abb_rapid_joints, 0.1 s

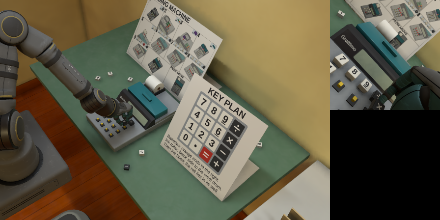R joints -56 46 -54 136 -41 -33 67, 439 21 67, 0 0 -100, 100 0 0, 6, tips 13 26 104, 13 52 105, 6 37 53. Torso joints 586. Base. Camera 20 -746 1101, 41 52 -75, 79 -61 1
MoveAbsJ [-56.1,45.6,-53.8,135.7,-40.9,-32.9,67.5], vmax, fine, tool0;
g_MoveTo 5.7;
Set_thumb [13.0,26.2,104.1];
Set_index [13.4,52.0,105.1];
Set_middle [5.7,37.1,53.0];
Set_torso [586.1];
Set_base [0.0,0.0,0.0];

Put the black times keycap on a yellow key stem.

MoveAbsJ [-56.1,46.2,-53.6,135.7,-40.2,-33.0,67.4], vmax, fine, tool0;
g_MoveTo 0.0;
Set_thumb [13.8,35.3,101.8];
Set_index [15.0,42.6,102.2];
Set_middle [5.7,37.1,52.9];
Set_base [-0.2,0.2,0.0];
